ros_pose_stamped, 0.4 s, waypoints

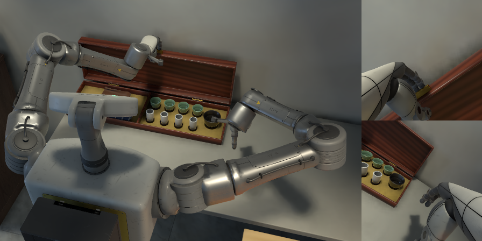R 576 -313 162, 0 0 -100, 100 -8 0, 90, tips 10 -2 134, 26 104 136, 7 104 135, -11 43 71. L 866 85 250, 46 0 -89, -89 -1 -46, 39, tips 14 -23 135, 25 -78 135, 6 -78 136, -12 -79 132. Base. Camera -555 -356 1382, 68 16 -72, 24 -97 2
right_pose: {position: {x: 0.5765, y: -0.3132, z: 0.1618}, orientation: {x: -0.735, y: -0.678, z: -0.002, w: 0.001}}
right_gripper: {position: 0.0898}
right_thumb: {thumb_x: 0.0100, thumb_y: -0.0018, thumb_z: 0.1339}
right_index: {index_x: 0.0259, index_y: 0.1042, index_z: 0.1356}
right_middle: {middle_x: 0.0071, middle_y: 0.1042, middle_z: 0.1354}
right_ring: {ring_x: -0.0108, ring_y: 0.0433, ring_z: 0.0712}
left_pose: {position: {x: 0.8660, y: 0.0849, z: 0.2502}, orientation: {x: -0.689, y: 0.685, z: -0.166, w: 0.167}}
left_gripper: {position: 0.0385}
left_thumb: {thumb_x: 0.0140, thumb_y: -0.0234, thumb_z: 0.1346}
left_index: {index_x: 0.0246, index_y: -0.0781, index_z: 0.1355}
left_middle: {middle_x: 0.0063, middle_y: -0.0781, middle_z: 0.1357}
left_ring: {ring_x: -0.0116, ring_y: -0.0794, ring_z: 0.1319}
base: {forward: 0.0000, left: 0.0000, turn_left: 0.000}

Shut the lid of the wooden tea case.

right_pose: {position: {x: 0.5762, y: -0.3131, z: 0.1621}, orientation: {x: -0.735, y: -0.678, z: -0.002, w: 0.001}}
right_gripper: {position: 0.0901}
right_thumb: {thumb_x: 0.0095, thumb_y: -0.0027, thumb_z: 0.1339}
right_index: {index_x: 0.0259, index_y: 0.1043, index_z: 0.1356}
right_middle: {middle_x: 0.0071, middle_y: 0.1044, middle_z: 0.1354}
right_ring: {ring_x: -0.0108, ring_y: 0.0436, ring_z: 0.0706}
left_pose: {position: {x: 0.8480, y: 0.0841, z: 0.2569}, orientation: {x: -0.699, y: 0.696, z: -0.115, w: 0.115}}
left_gripper: {position: 0.0383}
left_thumb: {thumb_x: 0.0138, thumb_y: -0.0232, thumb_z: 0.1346}
left_index: {index_x: 0.0245, index_y: -0.0777, index_z: 0.1354}
left_middle: {middle_x: 0.0063, middle_y: -0.0777, middle_z: 0.1356}
left_ring: {ring_x: -0.0115, ring_y: -0.0781, ring_z: 0.1316}
base: {forward: -0.0001, left: -0.0001, turn_left: 0.000}
